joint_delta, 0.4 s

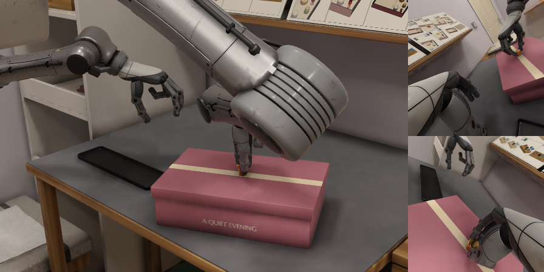R joints 12 58 -55 122 24 -41 28, 465 -226 119, 2 3 -100, 75 66 3, 16, tips 16 36 134, 26 70 135, 6 66 135, -11 47 60. L joints 9 33 -47 120 17 -49 16, 502 70 154, 17 -18 -97, -69 68 -25, 59, tips 12 -14 134, 25 -88 136, 7 -88 135, -11 -44 71. Torso joints 923. Base. Camera -328 -889 595, 66 65 -37, 69 -72 -3

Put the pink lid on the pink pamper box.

R493484496473490515491485t500525490i498485495m500489495r500500500 L500500500500500500500501t499500500i500500500r500500500 B500500500
